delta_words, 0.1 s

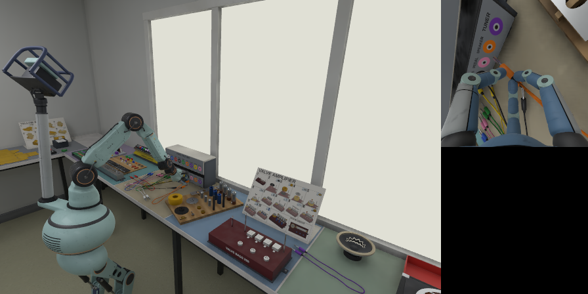R -245 793 1587, 41 76 50, -52 65 -56, 12, tips 0 -25 146, 9 2 144, -8 1 143. Base. Camera 857, 1 31 95, 100 -2 0

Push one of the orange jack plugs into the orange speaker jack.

R right 10 up 1 away 7 tipaway 2 ccw 1 tipleft 1 close 12t500500500i489499495m511499495 B500500500
